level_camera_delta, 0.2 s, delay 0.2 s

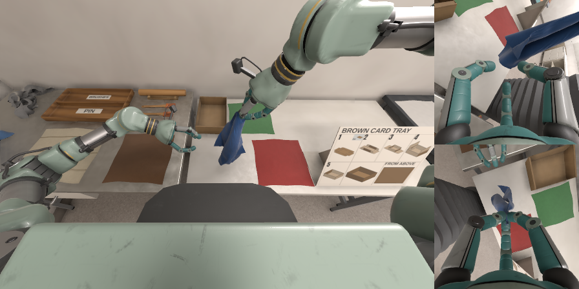R 84 310 308, -34 92 18, 72 13 68, 1, tips 0 -9 146, 5 5 147, -8 3 147. L -91 484 334, 87 49 -1, 49 -87 -7, 45, tips 0 31 146, 27 -15 146, -27 -15 146. Base. Head 0 57. Camera 1494, 0 84 54, 100 0 0

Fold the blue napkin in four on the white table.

R497500493488532506504t500514493i483488488m519491487 L508499503500500498501t500500500i500500500m500500500 B500500500
